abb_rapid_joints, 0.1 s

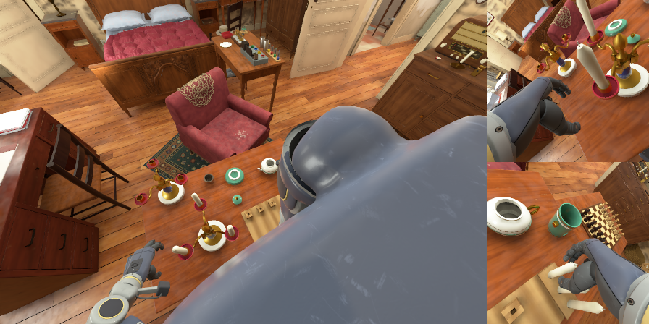R joints 44 -16 22 96 -6 -58 22, 145 -479 107, -6 19 -98, 8 -98 -20, 34, tips 15 22 124, 24 72 125, 6 71 125, -10 40 66, -21 39 60. L joints 29 -32 -13 120 23 -65 -55, 301 150 204, 0 0 -100, -86 51 0, 65, tips 15 -6 124, 24 -87 126, 6 -87 125, -10 -40 66, -22 -39 60. Torso joints 803. Base. Head -45 57. Camera 80 -50 871, 38 -38 -84, -71 -71 0
T_ROB_R: MoveAbsJ [44.2,-16.1,22.2,95.9,-6.0,-57.6,22.2], vmax, fine, tool0;
T_ROB_R: g_MoveTo 34.1;
T_ROB_R: Set_thumb [15.1,22.4,124.3];
T_ROB_R: Set_index [23.6,71.7,125.0];
T_ROB_R: Set_middle [6.4,71.2,125.0];
T_ROB_R: Set_ring [-9.8,40.1,66.4];
T_ROB_R: Set_little [-21.2,39.2,59.8];
T_ROB_L: MoveAbsJ [29.0,-31.9,-13.2,119.6,23.0,-64.9,-55.3], vmax, fine, tool0;
T_ROB_L: g_MoveTo 65.3;
T_ROB_L: Set_thumb [14.8,-6.5,124.4];
T_ROB_L: Set_index [23.9,-86.9,125.6];
T_ROB_L: Set_middle [6.4,-86.7,125.4];
T_ROB_L: Set_ring [-10.2,-40.2,65.9];
T_ROB_L: Set_little [-21.6,-38.8,59.8];
Set_torso [803.0];
Set_base [0.0,0.0,0.0];
Set_head [-45.0,57.3];

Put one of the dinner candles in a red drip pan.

T_ROB_R: MoveAbsJ [44.0,-16.4,21.9,93.3,-6.5,-54.8,23.2], vmax, fine, tool0;
T_ROB_R: g_MoveTo 29.2;
T_ROB_R: Set_thumb [15.0,26.4,124.3];
T_ROB_R: Set_index [23.6,68.7,125.0];
T_ROB_R: Set_middle [6.4,67.2,125.0];
T_ROB_R: Set_ring [-9.9,40.8,65.9];
T_ROB_R: Set_little [-20.6,39.1,59.4];
T_ROB_L: g_MoveTo 65.6;
T_ROB_L: Set_thumb [14.9,-6.1,124.4];
T_ROB_L: Set_index [23.9,-87.1,125.6];
T_ROB_L: Set_middle [6.4,-86.9,125.4];
T_ROB_L: Set_ring [-10.3,-40.3,65.1];
T_ROB_L: Set_little [-21.3,-38.7,59.9];
Set_base [-0.1,-0.1,0.0];
